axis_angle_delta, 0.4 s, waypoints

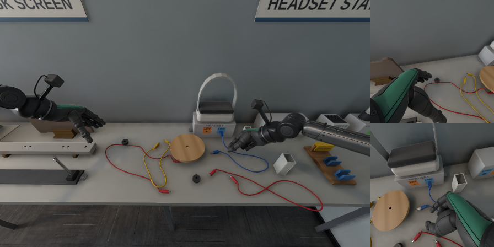R 486 -180 87, -14 69 -71, 83 -30 -46, 12, tips 15 28 124, 15 66 125, 7 44 74, -10 40 66, -21 39 59. L 490 319 177, -12 -49 -87, -96 -18 23, 96, tips 15 12 123, 21 -106 124, 4 -106 125, -13 -107 122, -28 -104 102. Base. Head 0 35. Camera 135 0 521, 75 0 -66, 0 -100 0

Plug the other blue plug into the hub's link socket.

right position: 0.5 0.5 -0.3; rotation: -0.11 -0.64 0.76 18.2; gripper: 1.1; thumb: 0.0 0.0 0.0; index: 0.0 0.0 0.0; middle: 0.0 0.0 0.0; ring: 0.0 0.0 0.0; little: 0.0 0.0 0.0
left position: 0.0 0.0 0.0
base: 0.0 0.0 0.0
